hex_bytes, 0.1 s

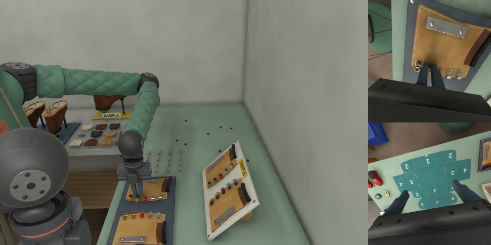R -184 384 271, 0 100 0, 1 0 100, 110. L -199 676 838, 0 100 0, 100 0 -1, 10. Base. Camera 707, -2 43 90, 100 4 0

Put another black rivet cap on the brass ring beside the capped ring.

800800800800800800000800800800800800800D09800800800
